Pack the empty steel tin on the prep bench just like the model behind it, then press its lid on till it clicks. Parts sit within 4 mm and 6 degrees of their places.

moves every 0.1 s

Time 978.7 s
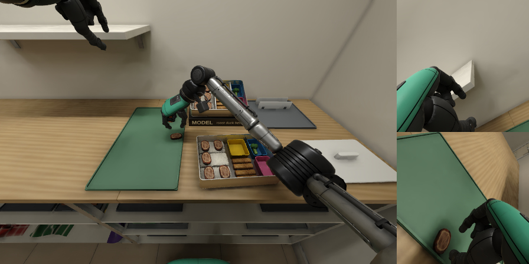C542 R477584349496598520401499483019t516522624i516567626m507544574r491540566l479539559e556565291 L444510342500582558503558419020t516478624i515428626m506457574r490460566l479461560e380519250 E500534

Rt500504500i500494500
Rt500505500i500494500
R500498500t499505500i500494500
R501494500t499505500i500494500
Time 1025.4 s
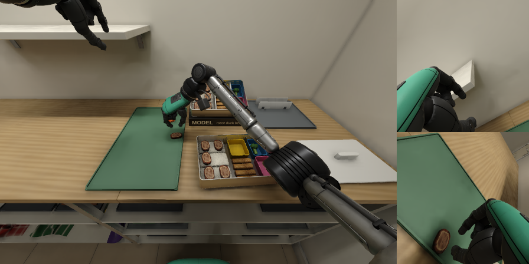C542 R477582350495598519402499482010t515528624i516563625m506543574r490540566l479539560e554565291 L444510342500582558503558419020t516478624i515428626m506457574r490460566l479461560e380519250 E500534

R496493500500502500500t500487500i499515500
R496498501t500482500i500519500
Rt500486500i500514500
Ri500508500
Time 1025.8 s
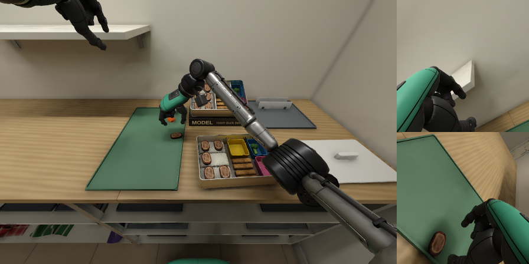C542 R476580350496598519401499484036t515512624i515582626m506543574r490540566l479539560e553564291 L444510342500582558503558419020t516478624i515428626m506457574r490460566l479461560e380519250 E500534

hold
hold
R502504499
R504510499500499501500
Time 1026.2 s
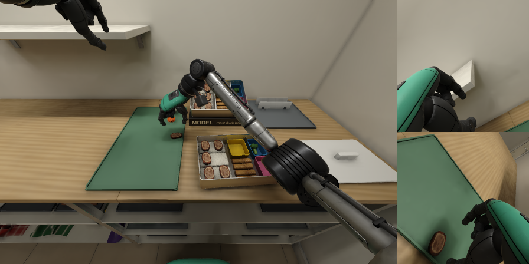C542 R476580350496598519401499484041t515508624i515585626m506543574r490540566l479539560e553565291 L444510342500582558503558419020t516478624i515428626m506457574r490460566l479461560e380519250 E500534

R504517499
R502521500500499501500
R501524500
R500525500
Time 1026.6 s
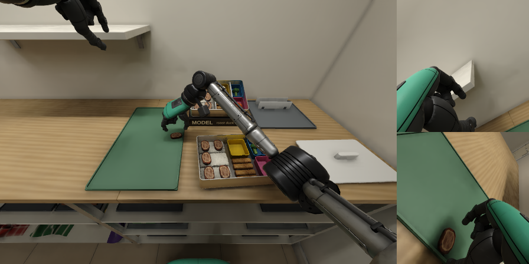C542 R477588350494598519402497483041t515508624i515585626m506543574r490540566l479539560e554569289 L444510342500582558503558419020t516478624i515428626m506457574r490460566l479461560e380519250 E500534

R500522500
R500516500
R500509500
hold
